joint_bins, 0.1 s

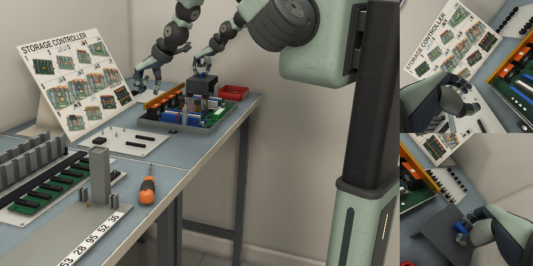R joints 109 14 2 63 -15 -13 -27, 674 -249 77, 1 0 -100, 94 35 1, 18, tips 13 24 104, 20 55 105, 5 53 105, -8 34 56. L joints 136 -1 16 116 28 13 27, 519 176 124, 0 -1 -100, -94 -34 0, 32, tips 13 -17 105, 20 -62 105, 5 -62 105, -8 -34 55. Torso joints 795. Base. Camera -434 1052 481, 61 -71 -36, -75 -66 2

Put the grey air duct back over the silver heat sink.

128 128 128 128 128 128 128 34 128 128 128 128 126 128 128 127 128 128 128 128 128 128 128 128 128 128 128 102 128 128 128 128 128 128 128 128 128 128 128 128 128 128 128 128
